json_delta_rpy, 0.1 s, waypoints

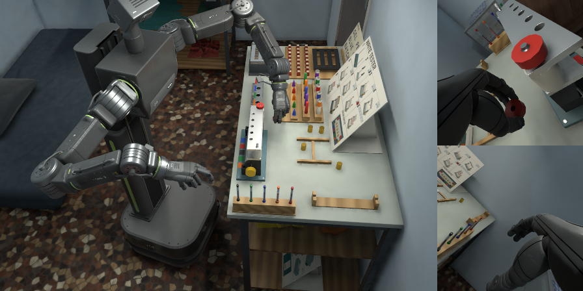R 442 -373 291, 31 14 -94, 85 40 34, 71, tips 13 -3 105, 20 81 105, 5 81 106, -8 34 56, -18 33 50. L 528 157 106, -1 1 -100, -41 91 1, 21, tips 13 -22 104, 20 -56 106, 6 -55 105, -8 -35 48, -18 -34 43. Base. Camera 831 -978 1190, -31 62 -72, 92 38 -7

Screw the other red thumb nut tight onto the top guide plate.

{"right": {"position": {"x": -0.1, "y": 0.2, "z": 0.6}, "rotation": {"roll": 0.1, "pitch": 0.2, "yaw": 0.1}, "grip": 0.90, "thumb": {"thumb_x": -0.1, "thumb_y": 0.1, "thumb_z": 0.0}, "index": {"index_x": 0.3, "index_y": 0.8, "index_z": 0.6}, "middle": {"middle_x": 0.0, "middle_y": 0.2, "middle_z": 0.0}, "ring": {"ring_x": 0.0, "ring_y": 0.0, "ring_z": -1.0}, "little": {"little_x": 0.3, "little_y": 0.0, "little_z": 0.1}}, "left": {"position": {"x": 18.5, "y": -66.4, "z": 38.9}, "rotation": {"roll": -0.4, "pitch": -0.6, "yaw": 16.6}, "grip": 0.09, "thumb": {"thumb_x": 2.3, "thumb_y": -20.3, "thumb_z": -6.5}, "index": {"index_x": -1.7, "index_y": 11.9, "index_z": -3.4}, "middle": {"middle_x": -0.3, "middle_y": 8.7, "middle_z": -3.3}, "ring": {"ring_x": -0.1, "ring_y": 0.3, "ring_z": 0.5}, "little": {"little_x": 0.3, "little_y": 0.0, "little_z": 0.0}}}
